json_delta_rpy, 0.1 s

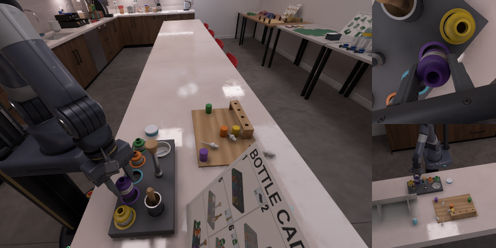R 351 -230 90, 13 -10 -99, -62 -79 0, 41. Base. Camera 527 -490 508, 2 77 -63, 100 -6 -4

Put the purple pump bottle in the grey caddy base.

{"arm": {"grip": 0.28}}
